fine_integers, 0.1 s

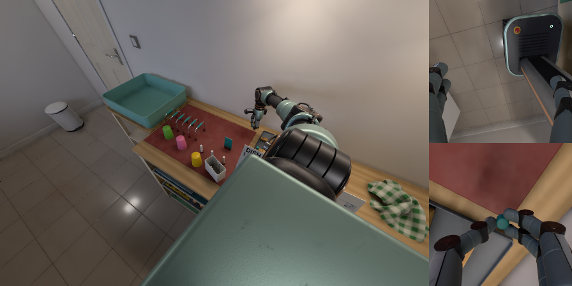R 332 -739 940, 0 -1 -100, 65 -76 0, 7, tips 0 -13 145, 12 12 146, -12 12 146. L 145 258 868, -5 -4 -100, -15 -99 4, 126, tips 0 75 145, 12 -74 147, -12 -74 147. Base. Head -50 51. Camera 99 -61 1602, 40 -48 -78, -77 -64 0
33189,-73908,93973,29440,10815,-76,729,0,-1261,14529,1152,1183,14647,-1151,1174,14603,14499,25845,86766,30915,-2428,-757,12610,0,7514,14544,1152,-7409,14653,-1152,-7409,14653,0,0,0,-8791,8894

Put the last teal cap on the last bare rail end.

33366,-73373,95144,29332,11213,54,0,0,-661,14311,1151,709,14528,-1151,708,14428,14512,25848,86766,30918,-2430,-757,12610,0,7516,14543,1152,-7410,14652,-1151,-7410,14652,-3,-1,2,-8780,8893
